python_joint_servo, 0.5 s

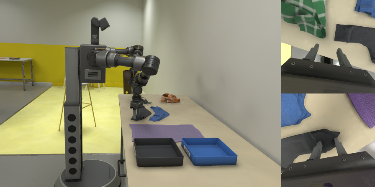R joints 90 29 -127 128 -56 -24 38, 365 -213 845, 3 4 -100, -59 -81 -5, 42. L joints 97 21 -111 131 -72 -7 26, 378 153 937, 0 0 -100, 13 -99 0, 60. Torso joints 781. Base. Camera 139 -1819 1385, 15 96 -22, 99 -14 5
right.servo_j([1.573, 0.505, -2.223, 2.235, -0.985, -0.414, 0.664])
right.gripper.move(0.042)
left.servo_j([1.694, 0.359, -1.940, 2.284, -1.249, -0.122, 0.447])
left.gripper.move(0.060)
torso.move(0.781)
base.move(0.000, 0.000, 0.000)

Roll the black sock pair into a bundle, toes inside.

right.servo_j([1.509, 0.516, -2.172, 2.195, -1.018, -0.429, 0.631])
right.gripper.move(0.032)
left.servo_j([1.694, 0.360, -1.940, 2.280, -1.248, -0.121, 0.443])
